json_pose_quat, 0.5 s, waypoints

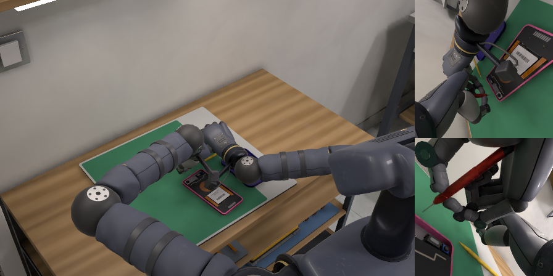R 718 37 835, 77 -5 -64, 62 31 72, 0, tips 35 65 102, 21 42 64, 5 40 64, -10 38 59, -22 38 55. L 618 133 836, 34 35 -87, -43 88 19, 0, tips 18 -36 107, 18 -57 108, 6 -45 64, -10 -42 56, -22 -42 51. Base. Camera -283 470 1796, 69 -31 -66, -39 -92 2
{"right": {"position": [0.718, 0.037, 0.835], "rotation": [0.356, 0.541, 0.725, 0.234], "gripper": 0.000, "thumb": [0.035, 0.065, 0.102], "index": [0.021, 0.042, 0.064], "middle": [0.005, 0.040, 0.064], "ring": [-0.010, 0.038, 0.059], "little": [-0.022, 0.038, 0.055]}, "left": {"position": [0.618, 0.133, 0.836], "rotation": [0.208, -0.194, 0.948, 0.144], "gripper": 0.000, "thumb": [0.018, -0.036, 0.107], "index": [0.018, -0.057, 0.108], "middle": [0.006, -0.045, 0.064], "ring": [-0.010, -0.042, 0.056], "little": [-0.022, -0.042, 0.051]}, "base": [0.000, 0.000, 0.000]}

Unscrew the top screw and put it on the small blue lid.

{"right": {"thumb": [0.034, 0.065, 0.102], "index": [0.021, 0.042, 0.065], "little": [-0.022, 0.037, 0.055]}, "left": {"position": [0.614, 0.129, 0.854], "rotation": [0.143, -0.105, 0.975, 0.131], "thumb": [0.019, -0.045, 0.103], "index": [0.019, -0.051, 0.105], "middle": [0.007, -0.045, 0.064], "ring": [-0.011, -0.042, 0.056]}}
